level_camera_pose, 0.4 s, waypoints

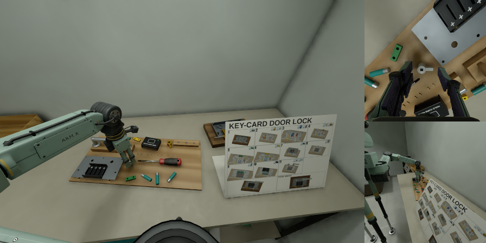R -243 528 356, 0 100 0, -71 0 70, 51. Base. Camera 1349, 0 66 75, 100 0 0
R439632339500600500429500570051 B500500500

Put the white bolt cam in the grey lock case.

R439638339500600500429500571051
